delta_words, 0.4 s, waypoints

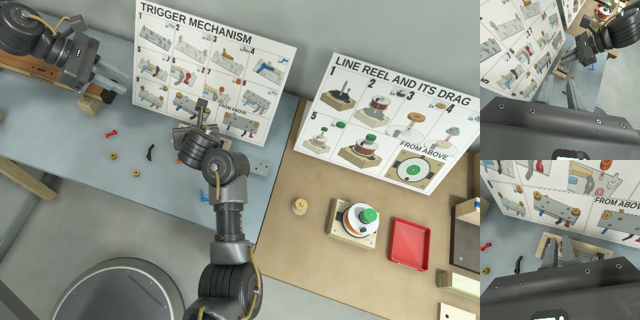R -54 768 433, -11 75 66, 99 0 17, 10. L -217 617 460, 76 65 -4, -5 0 -100, 26. Base. Camera 843, 8 91 41, 100 -9 0

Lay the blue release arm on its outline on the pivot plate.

R right 19 up 15 near 68 tipnear 8 ccw 22 tipright 3 open 8 L right 0 tipaway 0 B500500500
